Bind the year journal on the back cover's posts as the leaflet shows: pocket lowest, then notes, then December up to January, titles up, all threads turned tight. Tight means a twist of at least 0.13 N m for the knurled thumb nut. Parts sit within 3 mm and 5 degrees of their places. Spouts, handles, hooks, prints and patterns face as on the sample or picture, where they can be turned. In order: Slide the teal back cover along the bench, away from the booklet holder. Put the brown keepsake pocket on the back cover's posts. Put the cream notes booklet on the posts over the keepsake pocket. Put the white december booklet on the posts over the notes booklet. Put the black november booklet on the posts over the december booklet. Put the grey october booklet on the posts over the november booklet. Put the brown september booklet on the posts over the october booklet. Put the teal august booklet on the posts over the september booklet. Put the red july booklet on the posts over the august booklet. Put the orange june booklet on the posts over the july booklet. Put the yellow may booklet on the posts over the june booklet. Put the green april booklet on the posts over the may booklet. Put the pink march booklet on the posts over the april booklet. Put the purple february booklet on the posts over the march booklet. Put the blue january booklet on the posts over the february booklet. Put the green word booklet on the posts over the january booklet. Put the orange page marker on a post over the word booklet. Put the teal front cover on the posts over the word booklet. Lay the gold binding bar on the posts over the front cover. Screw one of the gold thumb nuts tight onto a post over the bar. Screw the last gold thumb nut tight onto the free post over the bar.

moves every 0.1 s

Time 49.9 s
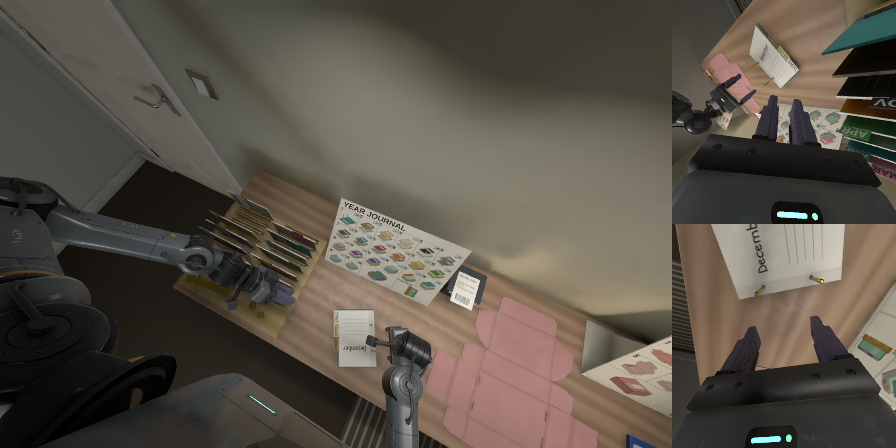C568 R545725234496600500500500600071e527646150 L465695269558577473474549583020e370592290 E529568

R501500500 L460493533522532522500
L460495534522533521500e507487512
L465502532522534520500e514497516
L471511529522534518500
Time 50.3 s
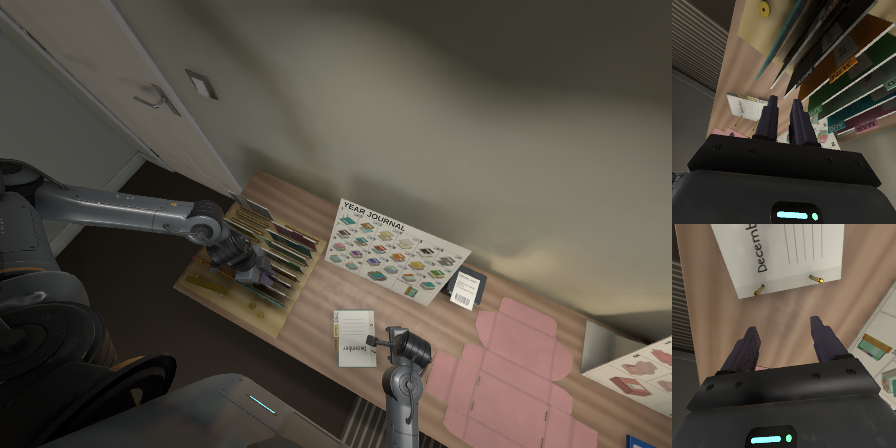C568 R545725234496600500500500600071e527647150 L449694283520597484511514598020e371585295 E529568

L478522521519531516500
L485531515514526513500
L492536509509518509500
L496537504505510505500
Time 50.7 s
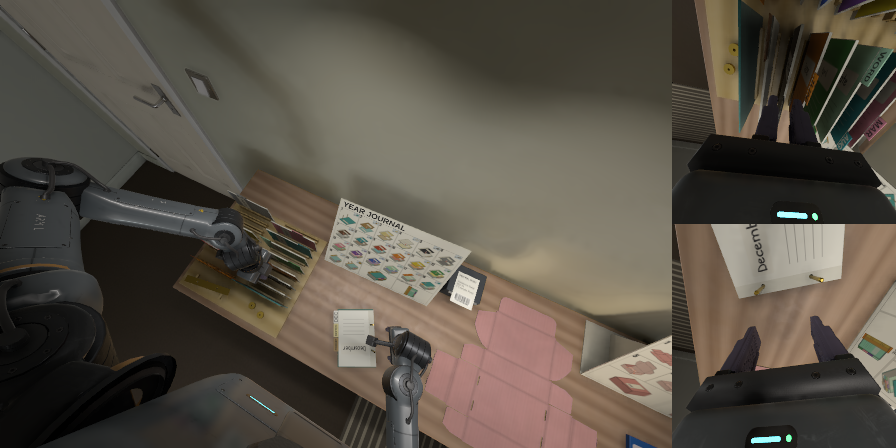C568 R545725234496600500500500600071e527647150 L443708288501600499543501590020e380593300 E529568

L498536501502504502500
L500535500
L501531500e513515502
L501526500
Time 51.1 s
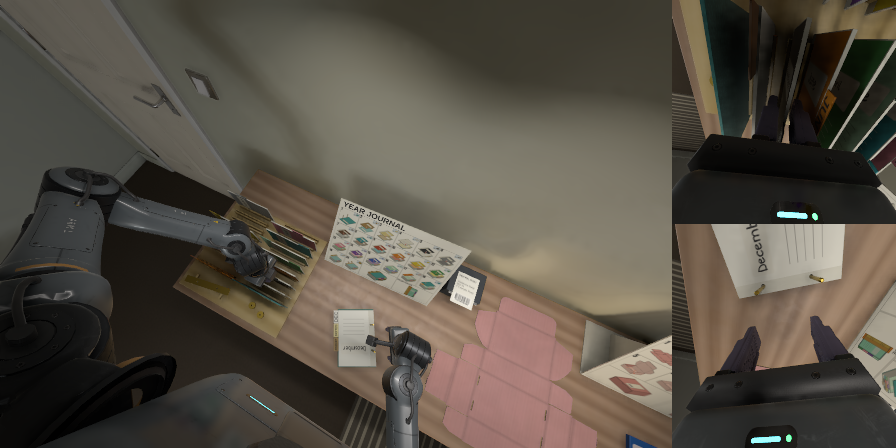C568 R545725234496600500500500600071e527647150 L443722288500600500545500589020e386601301 E529568

L500518501
L499511500
L500505500
hold
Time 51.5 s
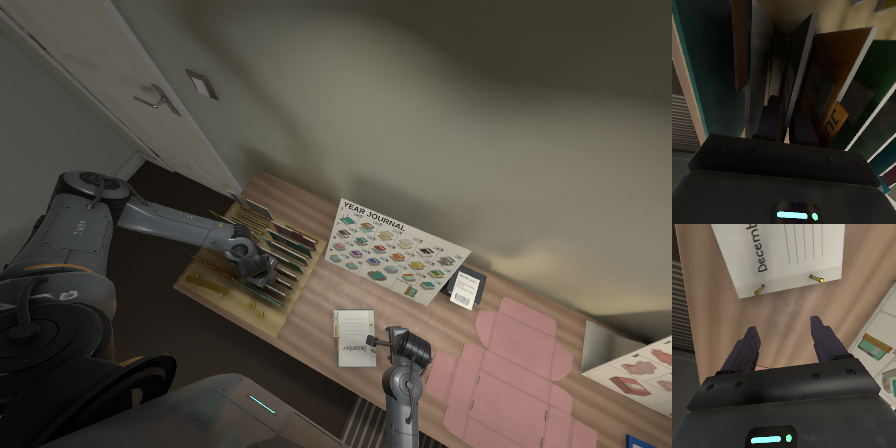C568 R545725234496600500500500600071e527646150 L443727289500600500545500589020e388604301 E529568

hold
L500500500500500500493
L500500500
hold
L500500500500500500495
L500500500500500500495
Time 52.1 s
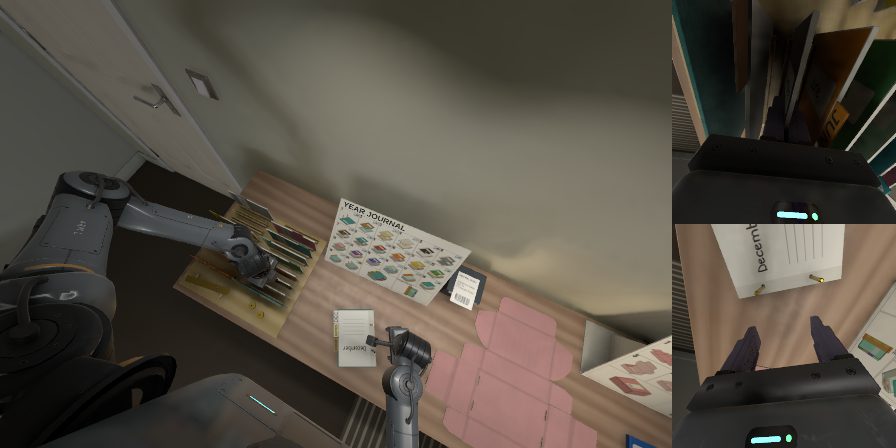C568 R545725234496600500500500600071e527646150 L443727289500600500545500589009e388604301 E529568

L500500500500500500497
hold
hold
L500499500
L500493500
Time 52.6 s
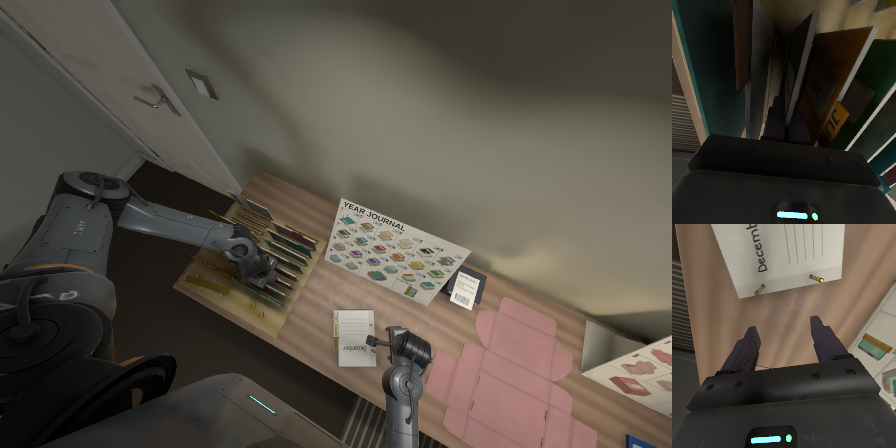C568 R545725234496600500500500600071e527646150 L443726288500600500545500589008e388604301 E529568

L500485500
L500472500
L500460501
L500450501
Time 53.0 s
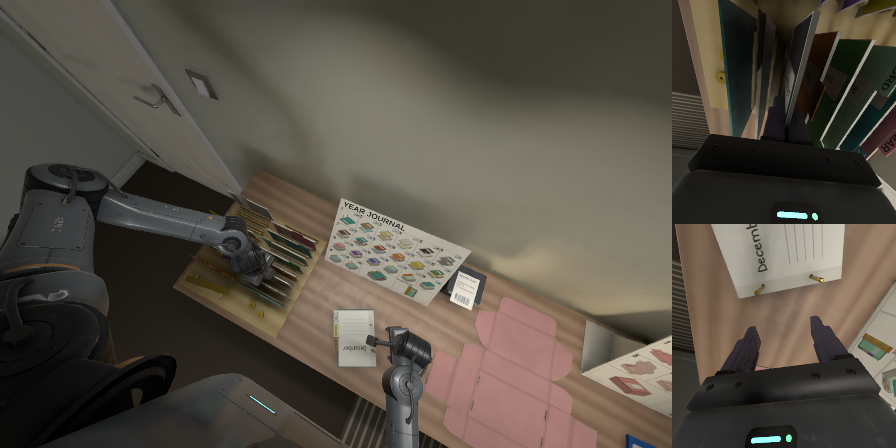C568 R545725234496600500500500600071e527646150 L443712289500600500545500589008e383598301 E529568

L501444500
L504443499498497498500e485471499
L508446498495493496500
L516453495490487492500
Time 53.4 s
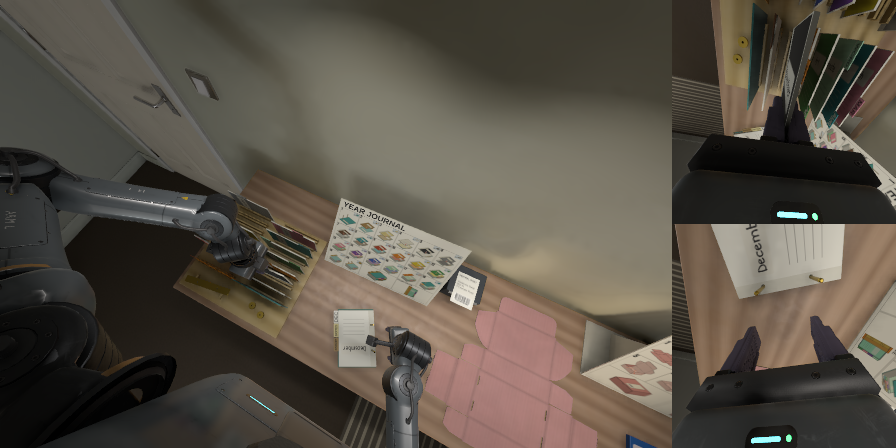C568 R545725234496600500500500600071e527646150 L445688288505600495538502593008e376586300 E529568

L526462493484481487500
L536475491479475484500
L546488490476471482500
L553503489474471482500
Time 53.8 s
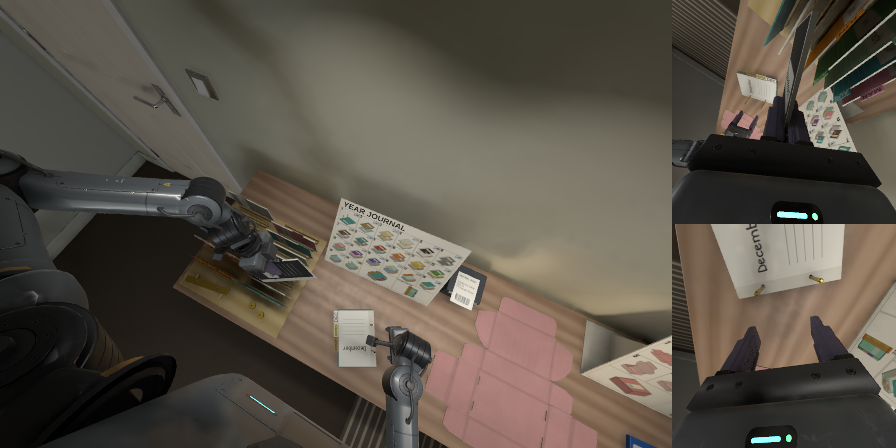C568 R545725234496600500500500600071e527646150 L462679284535589473504528596008e372582296 E529568

L556513489474473483500
L557519489475474484500
L554523487476475484500e520534505
L547525480477475485500
